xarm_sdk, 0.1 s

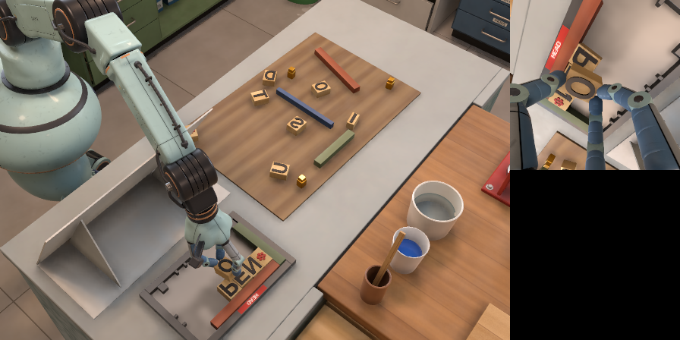R -158 -692 77, 0 -21 -98, 3 98 -21, 30, tips 0 -47 147, 9 7 146, -9 6 147. Base. Camera -575 -1094 1116, 49 37 -79, 61 -79 1
arm.set_servo_cartesian([-157.7, -691.9, 76.7, -168.1, 0.2, 178.3])
arm.set_gripper_position(178)
arm.move_thumb(0.0, -46.8, 146.6)
arm.move_index(8.6, 6.6, 146.2)
arm.move_middle(-9.0, 6.4, 147.3)
base.move(0.0, 0.0, 0.0)

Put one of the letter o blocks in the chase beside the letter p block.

arm.set_servo_cartesian([-197.1, -696.9, 64.7, -167.0, -0.3, 175.8])
arm.set_gripper_position(92)
arm.move_thumb(0.0, -35.5, 144.5)
arm.move_index(8.5, 0.4, 144.8)
arm.move_middle(-8.9, -0.7, 145.7)
